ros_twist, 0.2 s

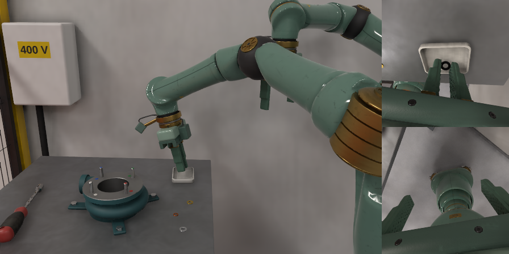R 411 -10 226, 0 0 -100, 0 -100 0, 110. L 590 164 35, -23 -13 -97, 52 -86 -1, 15. Camera -55 730 428, 70 -65 -31, -68 -74 1

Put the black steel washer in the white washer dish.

right_twist: {linear: {x: 0.000, y: 0.000, z: 0.000}, angular: {x: 0.00, y: 0.00, z: 0.00}}
right_gripper: {position: 0.110}
left_twist: {linear: {x: 0.001, y: 0.000, z: -0.020}, angular: {x: 0.00, y: 0.00, z: 0.00}}
left_gripper: {position: 0.005}
